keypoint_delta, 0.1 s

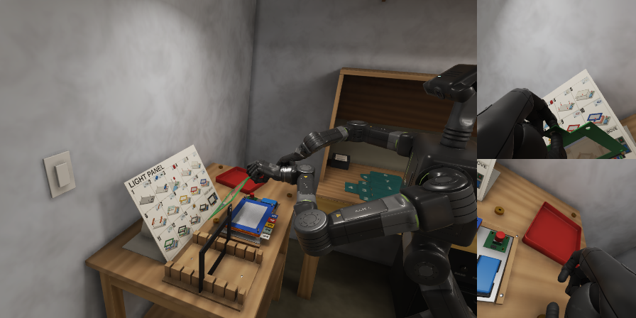R 254 535 1141, 0 100 0, -74 -1 68, 18, tips 17 24 107, 17 70 107, 6 43 74, -10 41 66, -22 39 59. L 67 466 963, -71 67 21, 66 74 -12, 0, tips 17 -38 106, 19 -51 107, 6 -45 63, -10 -43 56, -22 -42 51. Base. Camera 656, 2 37 93, 100 -6 0

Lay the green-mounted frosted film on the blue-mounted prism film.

R500500500503500497497500503t500500500i500500500m500500500r500500499l500500500 L536532500474472505475460504t503484490i503514489m500500500r500500500l501501501 B500500500
